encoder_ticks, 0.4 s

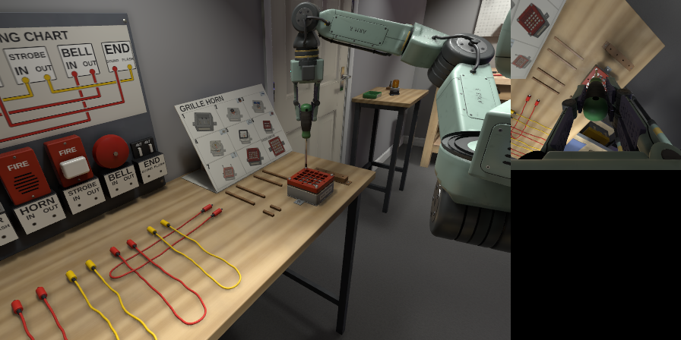R joints 65 119 -73 89 -60 106 72, 693 -110 232, -1 0 -100, -64 -77 1, 31. Torso joints 614. Base. Camera 131 483 449, 73 -52 -44, -60 -80 -6
2784,3398,1216,3056,1361,3253,2870,31,614,0,0,2048

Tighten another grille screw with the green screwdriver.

2795,3405,1209,3064,1366,3237,3524,22,614,0,0,2048
